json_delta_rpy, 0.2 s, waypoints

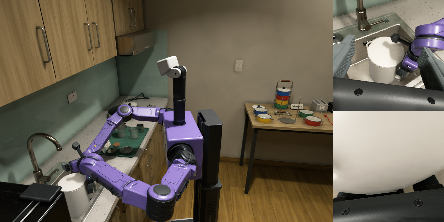R 575 -15 790, 14 4 -99, 30 -95 0, 55. L 562 142 1082, 57 -72 -40, -80 -60 -6, 94. Base. Camera 206 1048 1705, -8 -92 -39, -100 9 -2

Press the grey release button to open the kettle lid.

{"right": {"position": {"x": -8.2, "y": -0.9, "z": 31.7}, "rotation": {"roll": 1.5, "pitch": -4.1, "yaw": -0.1}}, "left": {"position": {"x": -0.2, "y": 0.0, "z": 0.2}}}
